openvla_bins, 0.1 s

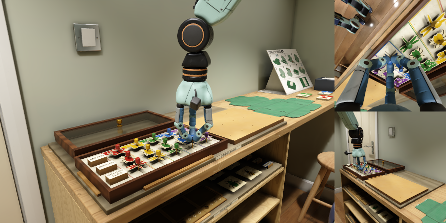R 67 64 603, 0 95 32, -83 -18 54, 5, tips 0 -10 146, 8 5 146, -11 6 146. Base. Camera 291, -3 -96 -27

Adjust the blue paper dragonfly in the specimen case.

128 130 128 128 128 128 0 128 128 128 128 128 128 128 128 128 128 128 128
